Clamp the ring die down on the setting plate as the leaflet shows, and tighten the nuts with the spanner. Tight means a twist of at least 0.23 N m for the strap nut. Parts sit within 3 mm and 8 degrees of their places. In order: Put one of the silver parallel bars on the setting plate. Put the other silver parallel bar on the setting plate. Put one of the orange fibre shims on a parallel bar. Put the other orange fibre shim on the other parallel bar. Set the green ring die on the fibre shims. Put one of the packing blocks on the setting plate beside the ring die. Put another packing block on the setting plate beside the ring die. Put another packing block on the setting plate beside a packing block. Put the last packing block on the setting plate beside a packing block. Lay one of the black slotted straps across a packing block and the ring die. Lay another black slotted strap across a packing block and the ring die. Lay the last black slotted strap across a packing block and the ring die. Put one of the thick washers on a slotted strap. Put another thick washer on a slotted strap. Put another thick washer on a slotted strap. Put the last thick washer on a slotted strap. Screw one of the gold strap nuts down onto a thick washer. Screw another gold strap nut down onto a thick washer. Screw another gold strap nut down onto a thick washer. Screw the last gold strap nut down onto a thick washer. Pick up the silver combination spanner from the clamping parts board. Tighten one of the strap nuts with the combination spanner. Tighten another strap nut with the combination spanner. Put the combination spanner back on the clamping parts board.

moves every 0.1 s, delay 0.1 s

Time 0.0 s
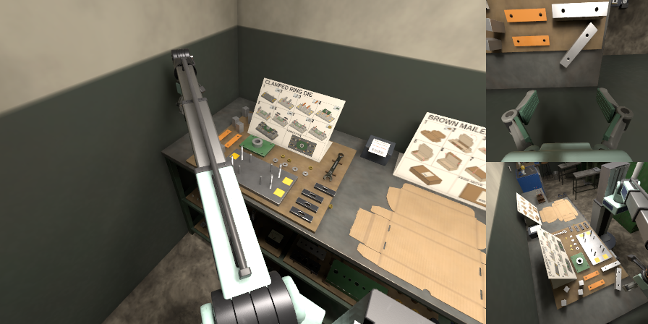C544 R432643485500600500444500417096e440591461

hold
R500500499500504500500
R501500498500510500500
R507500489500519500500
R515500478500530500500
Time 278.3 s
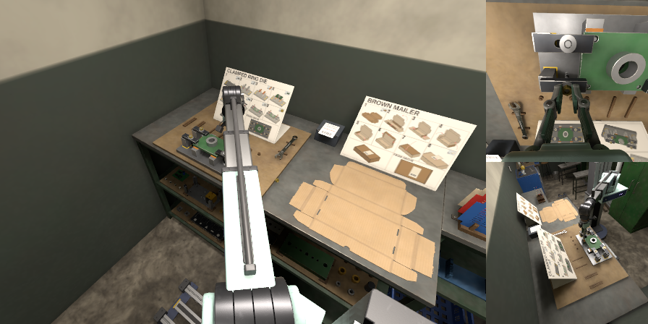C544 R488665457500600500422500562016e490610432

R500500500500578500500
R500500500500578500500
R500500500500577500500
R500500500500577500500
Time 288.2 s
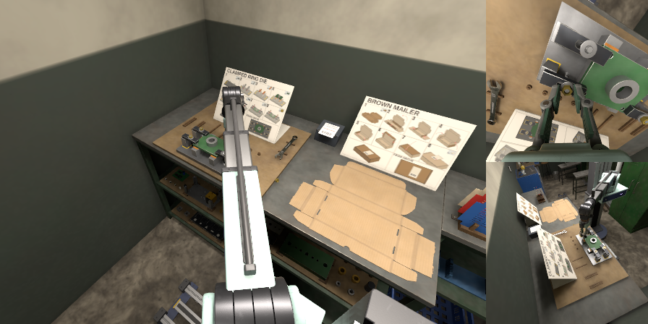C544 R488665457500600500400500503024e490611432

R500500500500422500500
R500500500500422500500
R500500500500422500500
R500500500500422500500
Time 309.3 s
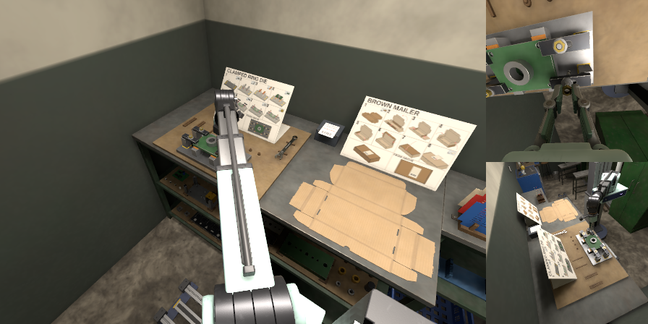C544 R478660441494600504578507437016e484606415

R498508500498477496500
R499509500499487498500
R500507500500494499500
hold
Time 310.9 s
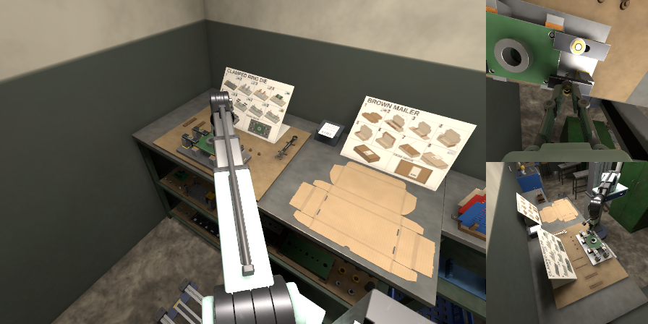C544 R477663442500600500594500465016e481609417

R499503499
R500503500
R500503500
hold
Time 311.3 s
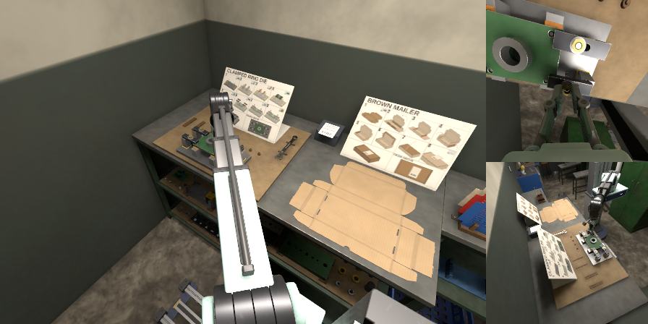C544 R477664441500600500594500465016e481609416

hold
R500502499500524500504
R500502499500548500500
R500502499500567500500
R500502499499573500500
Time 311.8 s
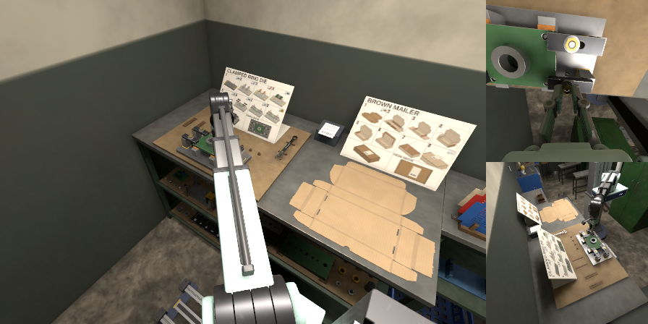C544 R477664441500600500584500446016e481610416

R500502499499575500500
R500502499500576500500
R500502499500576500500
R500502499500576500500
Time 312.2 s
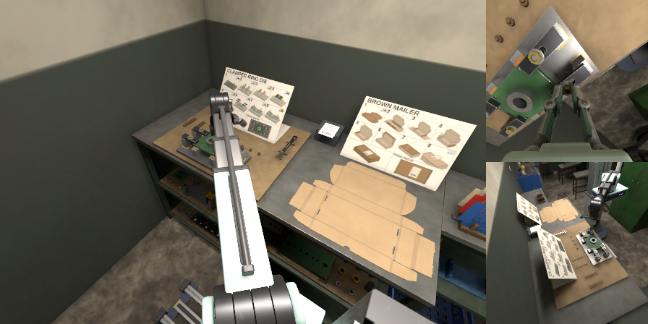C544 R477664441500600500516500401016e481610416

R500502499500576500500
R500502499500576500500
R500502499500576500500
R500502499500576500500
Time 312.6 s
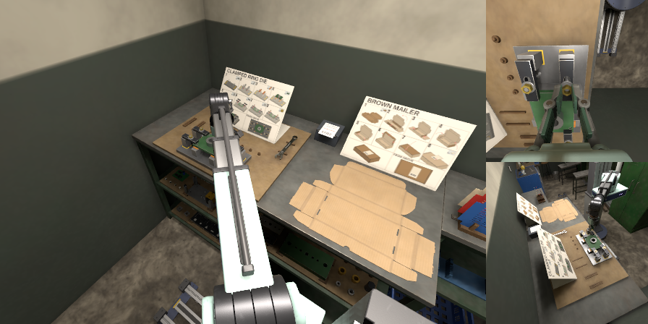C544 R477664441500600500435501424016e481610416

R500502499500576501500
R500502499500576501500
R500502499500577500500
R500502499499577500500
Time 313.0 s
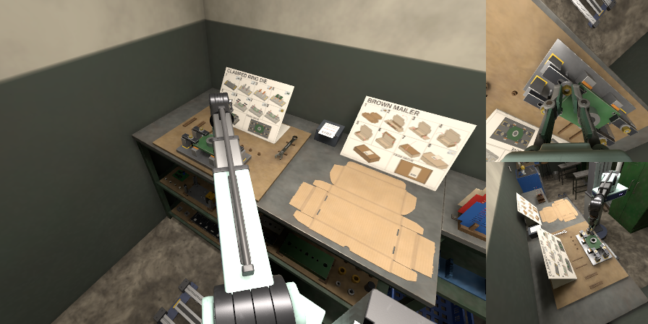C544 R477664441500600500400500500016e481610416

R500502499499576500500
R500501499500576500500
R500501499500576500500
R500501500500576500500
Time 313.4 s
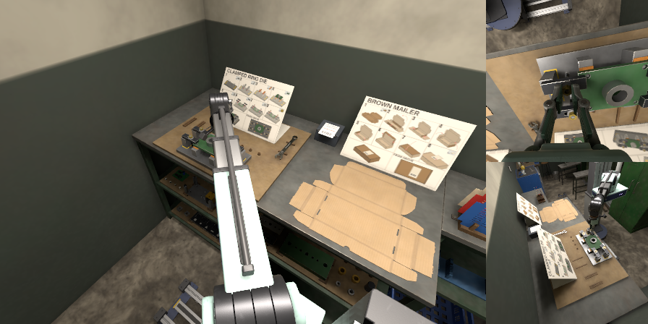C544 R477664441500600500435500576016e481610416

R500501500500576500500
R500501500500576500500
R500501500500576500500
R500501500500574500500
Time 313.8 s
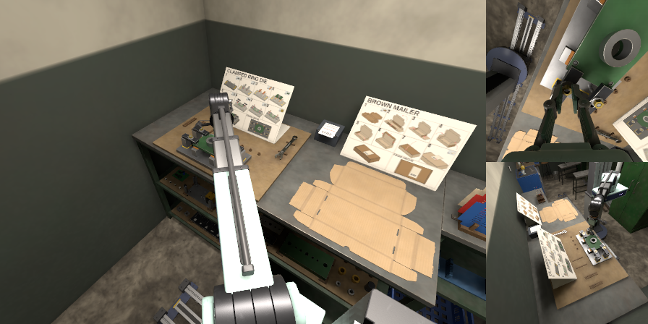C544 R477664441500600500516500599016e481610417

R500501500500566500500
R500501499500554500500
R500500499500538500500
R500500499500525500510
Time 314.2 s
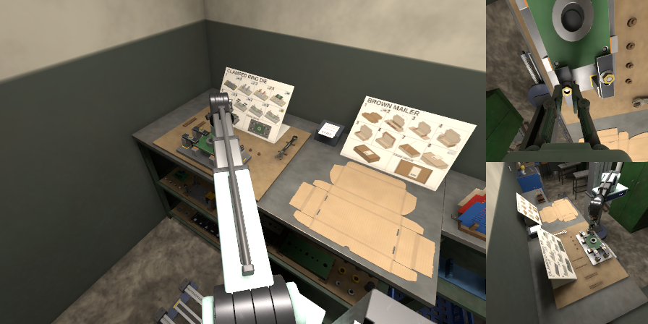C544 R477664441500600500581500559016e481610417

R500500499500513500508
hold
hold
hold
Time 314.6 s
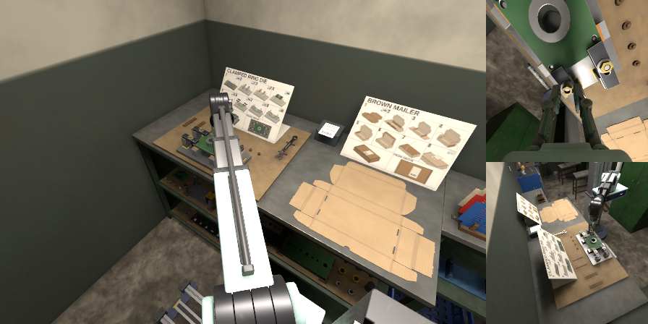C544 R477664441500600500592500540025e481610416

hold
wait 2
R500500500500475500500
R500500500500451500500
R500500500500432500500
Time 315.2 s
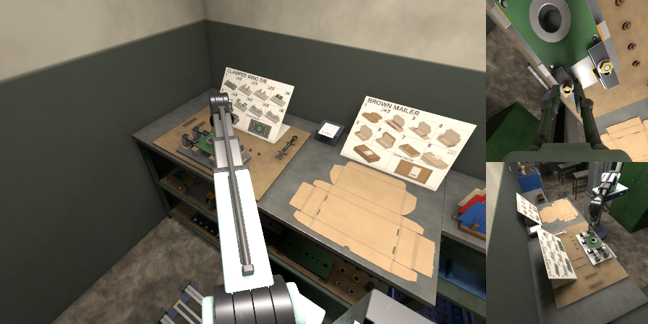C544 R477664441500600500589500545024e481610416

R500500500500425500500
R500500500500423500500
R500500500500422500500
R500500500500422500500
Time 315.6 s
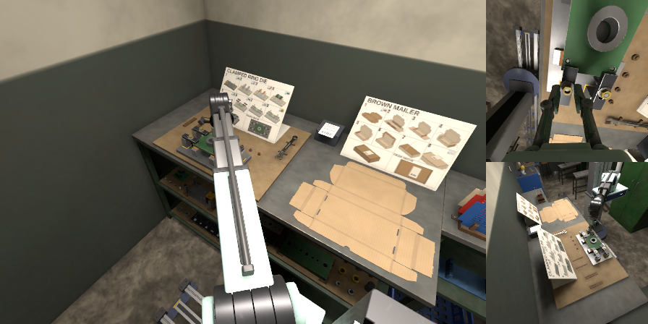C544 R477664441500600500529500596024e481610416

R500500500500422500500
R500500500500422500500
R500500500500422500500
R500500500500422500500
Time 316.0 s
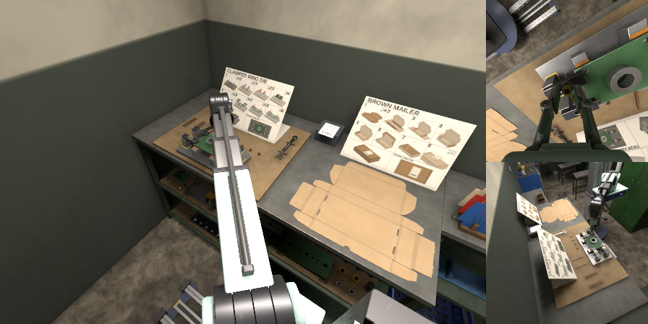C544 R477664441500600500443500582024e481610416

R500500500500422500500
R500500500500422500500
R500500500500422500500
R500500500500423500500
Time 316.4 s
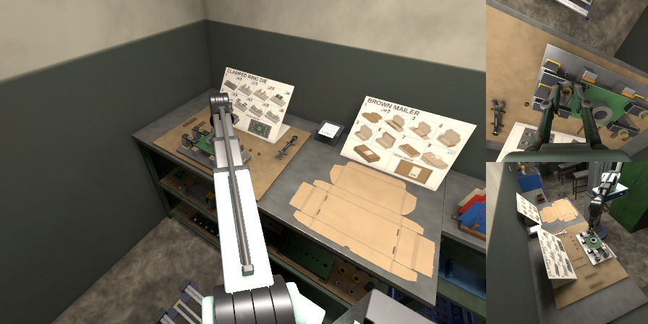C544 R477664441500600500400500507024e481610416

R500500500500423500500
R500500500500422500500
R500500500500422499500
R500500500500422499500
